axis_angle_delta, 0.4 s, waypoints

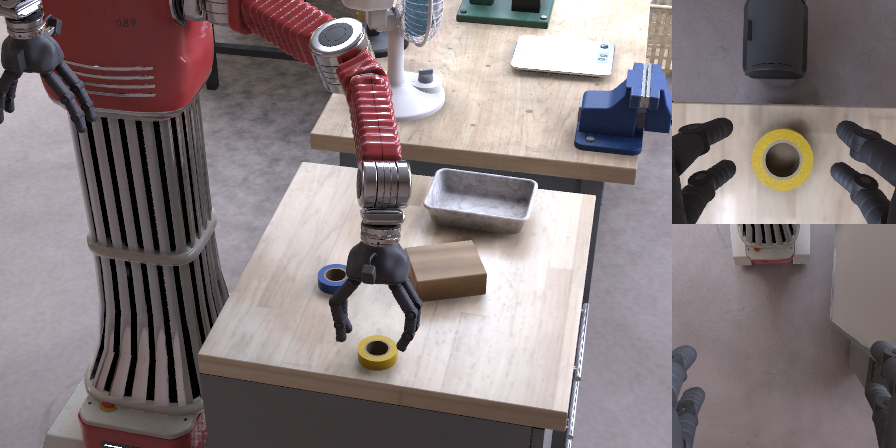R 466 72 291, 0 0 -100, 0 100 0, 126, tips 18 -74 147, 18 74 147, -18 74 147, -18 -74 147. L 619 659 62, 31 0 -95, 0 -100 0, 77, tips 18 47 147, 18 -47 147, -18 -47 147, -18 47 147. Camera 1895 964 1171, -79 -22 -57, -25 97 -3

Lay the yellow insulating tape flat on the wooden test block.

right position: 0.0 0.0 0.0
left position: 0.1 0.1 -3.6; rotation: -0.96 -0.27 -0.01 0.4; gripper: 6.2; thumb: 0.0 -0.9 0.0; index: 0.0 0.9 0.0; middle: 0.0 0.9 0.0; ring: 0.0 -0.8 0.0
